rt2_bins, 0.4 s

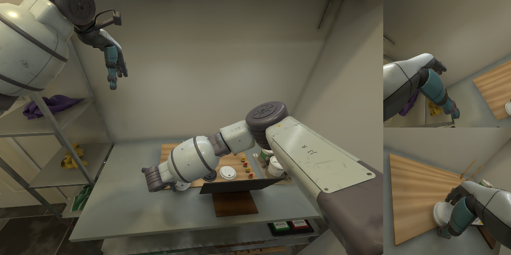R 631 -13 41, 10 -11 -99, 68 -72 15, 85, tips 21 5 153, 34 110 155, 9 110 154. L 743 196 562, 0 0 -100, -100 0 0, 119, tips 22 14 152, 30 -130 154, 6 -130 154. Base. Camera 141 -10 746, 81 -10 -58, -12 -99 0

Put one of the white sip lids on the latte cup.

0 137 80 147 128 128 126 105 128 128 128 128 128 128 128 128 128 128 128 128 128 128 128 0 128 128 128 128 128 128 128 128 128 128 128 128
